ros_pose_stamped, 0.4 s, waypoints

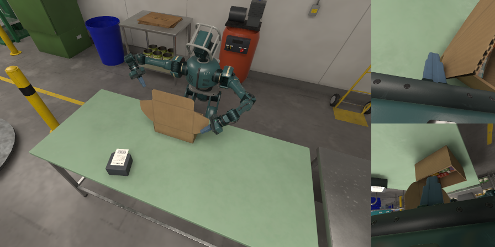R 414 -334 1043, 28 59 -76, -90 43 0, 0. L 643 191 997, 31 -70 -64, -92 -40 0, 0. Base. Camera 1365 326 1857, -64 -22 -74, -35 94 2
right_pose: {position: {x: 0.4138, y: -0.3342, z: 1.0425}, orientation: {x: -0.502, y: 0.792, z: 0.188, w: 0.293}}
right_gripper: {position: 0.0000}
left_pose: {position: {x: 0.6431, y: 0.1909, z: 0.9967}, orientation: {x: 0.759, y: -0.495, z: 0.354, w: 0.231}}
left_gripper: {position: 0.0000}
base: {forward: 0.0000, left: 0.0000, turn_left: 0.000}

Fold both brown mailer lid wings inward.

right_pose: {position: {x: 0.4138, y: -0.3345, z: 1.0424}, orientation: {x: -0.502, y: 0.792, z: 0.188, w: 0.293}}
right_gripper: {position: 0.0005}
left_pose: {position: {x: 0.6152, y: 0.1922, z: 0.9967}, orientation: {x: 0.759, y: -0.495, z: 0.353, w: 0.232}}
base: {forward: 0.0000, left: 0.0001, turn_left: 0.000}
